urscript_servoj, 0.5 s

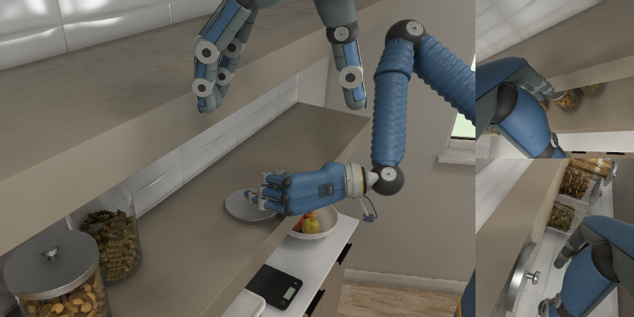R joints 130 28 43 133 16 80 -128, 714 -197 78, 78 -57 -26, 60 80 8, 48, tips 27 24 198, 27 125 200, 11 70 119, -19 65 107. L joints 149 23 74 60 110 94 -145, 663 204 511, 0 0 -100, -100 0 0, 154, tips 26 17 196, 37 -167 198, 7 -168 200, -22 -169 194. Torso joints 638. Camera 644 711 699, 14 -86 -50, -99 -16 0
servoj([2.2658, 0.4861, 0.7556, 2.3247, 0.2766, 1.4003, -2.2287]) # right
rq_move(175) # right
set_thumb([0.027, 0.024, 0.198]) # right
set_index([0.027, 0.125, 0.200]) # right
set_middle([0.011, 0.070, 0.119]) # right
set_ring([-0.019, 0.065, 0.107]) # right
servoj([2.5991, 0.4099, 1.2947, 1.0495, 1.9273, 1.6422, -2.5375]) # left
rq_move(0) # left
set_thumb([0.026, 0.017, 0.196]) # left
set_index([0.037, -0.167, 0.198]) # left
set_middle([0.007, -0.168, 0.200]) # left
set_ring([-0.022, -0.169, 0.194]) # left
set_torso([0.638])

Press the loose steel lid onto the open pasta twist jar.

servoj([2.2034, 0.4761, 0.7176, 2.2508, 0.2060, 1.3677, -2.2048]) # right
rq_move(199) # right
set_thumb([0.027, 0.034, 0.198]) # right
set_index([0.027, 0.116, 0.200]) # right
